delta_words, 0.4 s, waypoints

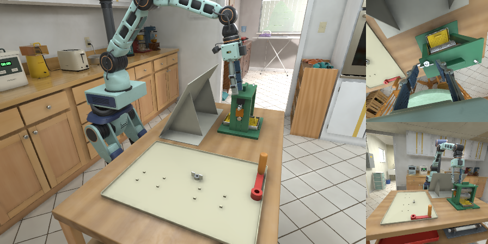R 222 271 865, 18 98 -11, 49 1 87, 56. Base. Camera 487, -1 44 90, 100 3 0

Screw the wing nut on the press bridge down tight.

R left 5 down 1 away 3 ccw 2 close 26 B500500500
